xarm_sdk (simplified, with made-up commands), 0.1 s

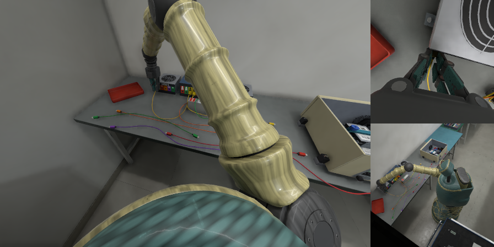R 933 -211 57, -2 1 -100, -69 -72 1, 12. Base. Head -27 46. Camera 122 -37 527, 62 -31 -72, -45 -89 0
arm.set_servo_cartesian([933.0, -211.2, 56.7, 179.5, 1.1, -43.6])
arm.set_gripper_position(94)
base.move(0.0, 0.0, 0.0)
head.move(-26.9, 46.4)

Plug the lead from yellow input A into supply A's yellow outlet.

arm.set_servo_cartesian([932.3, -210.9, 57.2, 179.6, 0.8, -43.6])
arm.set_gripper_position(0)
head.move(-26.7, 46.4)
